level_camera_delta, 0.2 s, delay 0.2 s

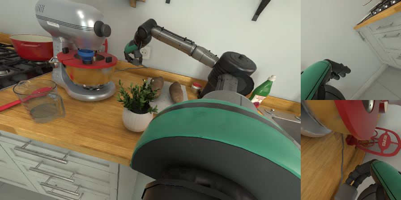R -48 191 672, 30 74 60, -94 13 32, 36, tips 15 21 124, 23 73 126, 6 71 125, -10 43 56, -22 42 51. L -485 351 -206, -37 90 22, 79 43 -45, 96, tips 15 12 123, 21 -106 124, 4 -106 125, -13 -107 122, -28 -104 102. Base. Head -66 29. Camera 1255, 10 54 84, 98 -18 0

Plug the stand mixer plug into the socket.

R487468521513500535486t503531491i498482496m500485495r500500500l500500501 B500500500
